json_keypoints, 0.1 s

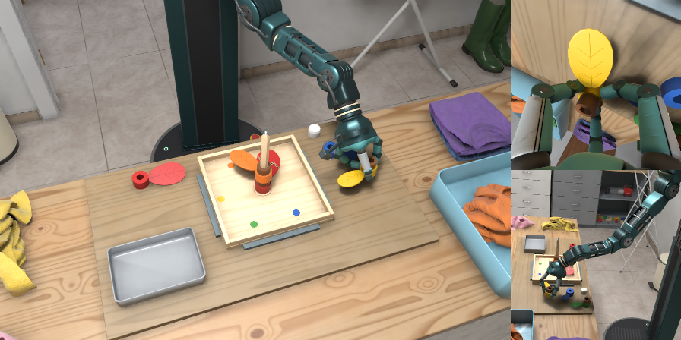R 617 322 63, 22 34 -91, -97 9 -21, 31, tips 0 -27 151, 14 8 138, -25 15 154. Camera 1278 -95 966, -61 13 -78, 18 98 3
{"arm": {"points": [590.5, 280.6, 172.0, 642.3, 319.2, 67.8, 592.6, 323.9, 57.3], "thumb": [0.0, -26.5, 151.0], "index": [13.8, 8.0, 137.5], "middle": [-25.2, 14.5, 153.9]}}

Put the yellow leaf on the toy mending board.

{"arm": {"points": [591.1, 281.8, 162.6, 635.2, 322.2, 57.1, 600.3, 325.4, 49.8], "thumb": [0.0, -20.6, 149.1], "index": [11.7, 7.4, 136.6], "middle": [-20.2, 12.1, 152.5]}}
